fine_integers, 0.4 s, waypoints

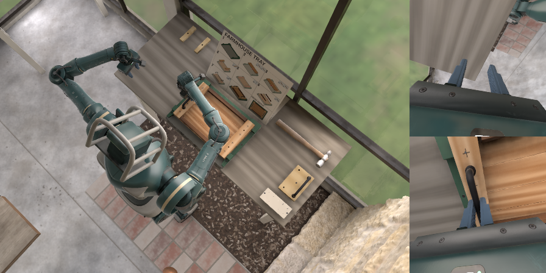R 439 126 82, 0 -2 -100, 2 -100 2, 11. L 329 400 173, 1 0 -100, -99 -17 -1, 44. Base. Camera 58 -470 1744, 16 23 -96, 68 -73 -6
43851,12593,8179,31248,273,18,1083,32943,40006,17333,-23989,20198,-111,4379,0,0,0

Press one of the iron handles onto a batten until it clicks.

43857,12496,6679,31219,292,-66,0,33057,40057,17232,-24002,20209,-95,4379,8,7,1
